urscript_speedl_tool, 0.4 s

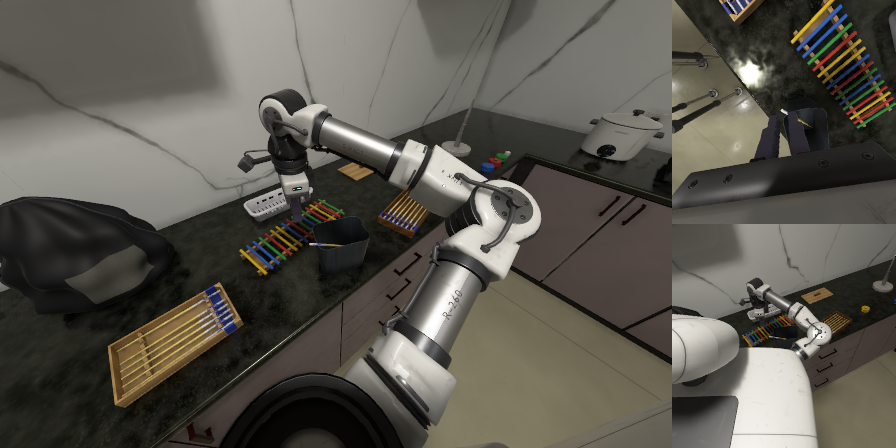R -95 345 407, -3 100 -1, -33 0 94, 14. Base. Head -14 43. Camera 1478, 0 68 73, 100 0 0

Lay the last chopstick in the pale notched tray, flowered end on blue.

speedl(in_tool([-0.092, -0.004, -0.007, 0.03, 0.01, -0.97]), a=5)
rq_move(223)
set_base([0.000, 0.000, 0.000])
set_head([0.00, 0.00])
